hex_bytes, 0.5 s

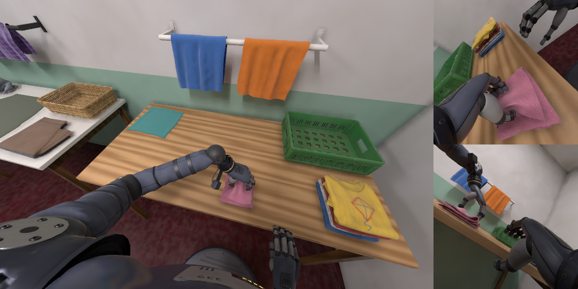R 209 617 99, 17 47 87, 9 -88 46, 68, tips 15 6 124, 21 88 126, 4 88 125, -13 89 121, -28 90 109. L 101 602 292, 2 100 4, -98 2 18, 50, tips 15 -17 125, 21 -81 126, 4 -82 125, -13 -80 122, -28 -82 110. Base. Head 14 48. Camera 629, 0 74 67, 100 0 0

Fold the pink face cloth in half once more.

8008008008008008004A980080080080080080080080080080080080080080080080A82D7FE8008008002A67FD8CD7F47FF76A7F57FF77D80080078D8007FF7B37EA800800800800800
